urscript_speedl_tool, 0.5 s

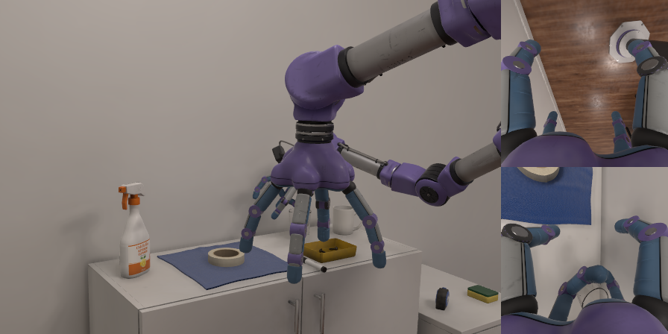R 99 495 2023, -54 84 8, 14 0 99, 126, tips 0 -73 179, 85 0 179, 0 72 179, 26 0 113. L 102 304 964, 0 100 0, 30 0 95, 195, tips 0 110 179, 110 0 179, 0 -110 179, -110 0 179. Camera 618, 0 17 99, 100 -1 0

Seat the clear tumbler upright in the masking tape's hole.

speedl(in_tool([-0.077, 0.196, -0.088, -0.06, -0.09, 0.10]), a=5) # right
rq_move(92) # right
set_thumb([0.000, 0.000, 0.000]) # right
set_index([0.000, 0.000, 0.000]) # right
set_middle([0.000, 0.000, 0.000]) # right
set_ring([0.000, 0.000, 0.000]) # right
speedl(in_tool([0.000, 0.000, 0.000, 0.00, 0.00, 0.00]), a=5) # left
rq_move(0) # left
set_thumb([0.000, 0.000, 0.000]) # left
set_index([0.000, 0.000, 0.000]) # left
set_middle([0.000, 0.000, 0.000]) # left
set_ring([0.000, 0.000, 0.000]) # left
